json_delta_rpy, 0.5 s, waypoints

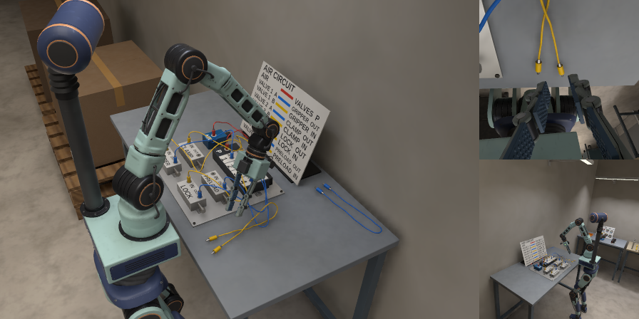R 324 -25 126, -47 -17 -87, 34 -94 0, 30. Base. Camera -199 -984 1161, 39 69 -61, 88 -48 1

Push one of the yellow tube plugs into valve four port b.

{"arm": {"position": {"x": -17.6, "y": -8.3, "z": -56.7}, "rotation": {"roll": -1.3, "pitch": 3.5, "yaw": -2.8}}}
